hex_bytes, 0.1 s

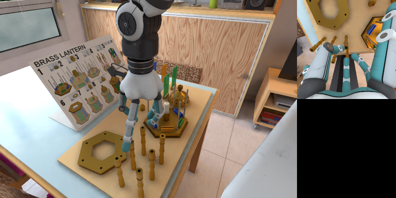R -19 315 354, 0 100 0, 100 0 2, 28, tips 0 -22 147, 113 -37 129, 13 18 147, -13 18 147, -113 -37 129. Camera 488, -1 58 82, 100 1 0

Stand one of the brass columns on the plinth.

8027F6844800800800D18800800800800800800800800800800800800800800800
